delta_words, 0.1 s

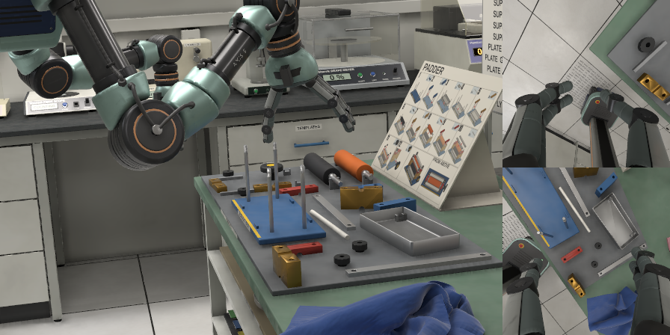R 84 275 1441, 23 95 21, 95 -17 -27, 126, tips 0 -75 146, 12 74 147, -12 74 147. L -222 410 2054, 0 100 0, 75 0 -66, 40, tips 0 29 146, 12 -28 147, -12 -28 147. Base. Camera 1332, -1 23 97, 100 5 0

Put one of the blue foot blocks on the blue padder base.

R right 0t500500500i500500500m500500500 L right 0t500500500i500500500m500500500 B500500498
